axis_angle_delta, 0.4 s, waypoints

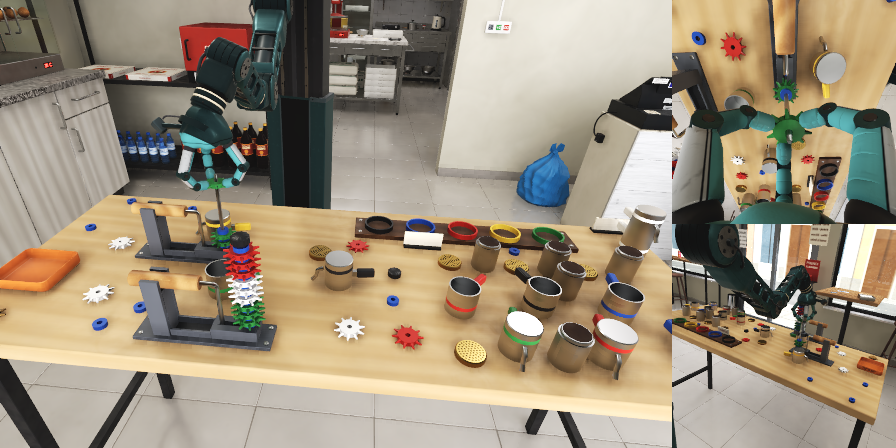R 653 112 179, 0 0 -100, -94 34 0, 34, tips 0 -20 135, 24 14 135, -24 14 136. Base. Camera 1271 542 521, -83 -23 -51, -28 96 3

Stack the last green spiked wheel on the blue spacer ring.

position: 0.0 0.0 -5.6; gripper: 1.9; thumb: 0.0 0.1 -0.1; index: -0.3 -0.2 -0.2; middle: 0.3 -0.2 -0.2
